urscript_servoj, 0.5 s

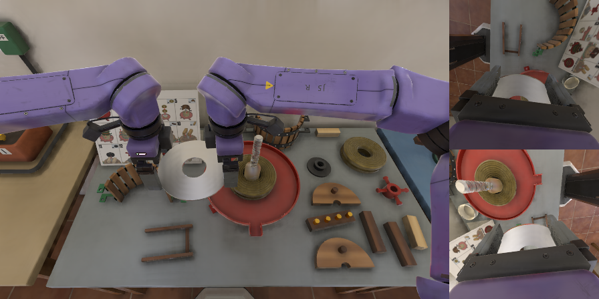R joints 109 23 85 106 72 109 133, 410 -9 341, 1 -3 -100, -100 -6 0, 94. L joints 126 48 68 121 81 103 127, 401 154 342, -1 3 -100, 100 4 -1, 94. Torso joints 797. Base. Head 0 52. Camera 125 1 756, 62 0 -79, 0 -100 0
servoj([1.9070, 0.3976, 1.4885, 1.8459, 1.2616, 1.9018, 2.3285]) # right
rq_move(0) # right
servoj([2.1996, 0.8405, 1.1812, 2.1171, 1.4140, 1.7907, 2.2238]) # left
rq_move(0) # left
set_torso([0.797])
set_base([0.000, 0.000, 0.0000])
set_head([0.0013, 0.9066])

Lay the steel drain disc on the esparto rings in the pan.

servoj([1.9447, 0.6265, 1.4120, 1.7676, 1.2621, 1.9131, 2.0521]) # right
servoj([2.0780, 0.4247, 1.2645, 1.6765, 1.4857, 1.7423, 2.2052]) # left
set_base([0.000, 0.000, -0.0002])
set_head([0.0022, 0.9040])
